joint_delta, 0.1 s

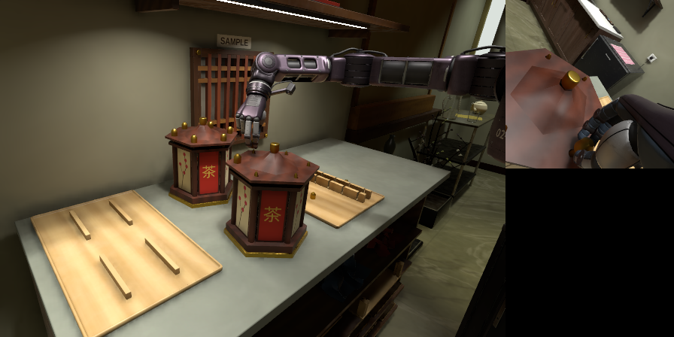R joints 87 41 -88 58 120 -69 -62, 598 -206 225, 0 0 -100, 31 95 0, 10, tips 13 29 104, 20 51 105, 5 52 105, -9 35 47, -18 35 43. Torso joints 774. Base. Camera 619 519 446, -3 -93 -37, -100 1 6

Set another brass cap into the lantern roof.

R499502500502500501500490t501511496i499494498m500495498r500500500l500500500 B500500500
